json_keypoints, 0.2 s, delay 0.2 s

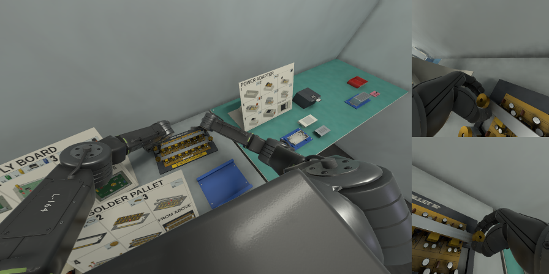R 577 -223 850, -1 1 -100, 95 -32 -1, 18, tips 12 25 104, 20 54 105, 5 57 104, -9 36 47, -18 35 42. L 570 77 849, 0 0 -100, -39 -92 0, 35, tips 12 -16 104, 19 -63 105, 5 -63 105, -8 -35 52, -18 -33 48. Base. Camera 120 -30 1499, 52 -23 -83, -40 -92 0
{"right": {"points": [577.6, -223.9, 970.2, 558.6, -216.9, 850.4, 594.8, -229.2, 850.0], "thumb": [12.2, 25.1, 103.9], "index": [19.7, 54.5, 105.3], "middle": [5.1, 57.3, 104.4], "ring": [-8.7, 36.1, 46.7], "little": [-18.4, 35.2, 42.5]}, "left": {"points": [570.0, 77.4, 969.1, 559.4, 52.1, 849.2, 580.8, 102.2, 849.1], "thumb": [12.0, -15.7, 104.4], "index": [19.3, -62.9, 104.9], "middle": [5.1, -62.7, 105.0], "ring": [-8.0, -34.7, 52.2], "little": [-18.5, -32.7, 47.8]}, "base": [0.0, 0.0, 0.000]}

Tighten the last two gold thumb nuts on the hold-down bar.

{"right": {"points": [576.5, -224.1, 969.3, 568.1, -217.2, 849.2, 585.7, -231.8, 849.3], "thumb": [13.7, 35.8, 100.9], "index": [18.8, 49.0, 103.9], "middle": [5.2, 48.1, 101.7], "ring": [-8.8, 36.3, 46.4], "little": [-18.1, 34.9, 42.8]}, "left": {"points": [570.3, 77.6, 969.3, 559.8, 52.4, 849.3, 580.8, 102.7, 849.3], "thumb": [12.1, -15.7, 104.1], "index": [19.3, -63.1, 104.9], "middle": [5.6, -63.0, 105.1], "ring": [-8.0, -34.1, 54.7], "little": [-17.4, -32.9, 49.3]}, "base": [-0.2, 0.0, 0.000]}
